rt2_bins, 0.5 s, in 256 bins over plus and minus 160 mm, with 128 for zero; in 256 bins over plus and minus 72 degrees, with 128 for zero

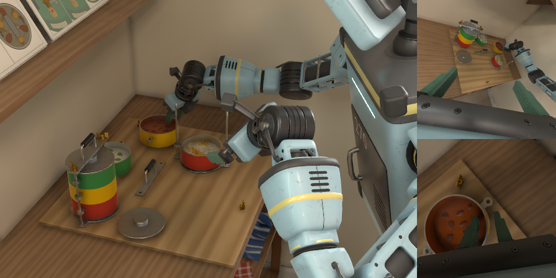R 508 -662 67, 31 -36 -88, -75 -66 0, 28. L 391 71 438, 33 -77 -55, -71 -59 38, 110. Base. Camera 505 1104 1074, -5 -85 -53, -100 6 0

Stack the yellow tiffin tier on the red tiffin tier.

0 129 128 125 128 128 128 188 128 128 128 128 128 128 0 128 128 128
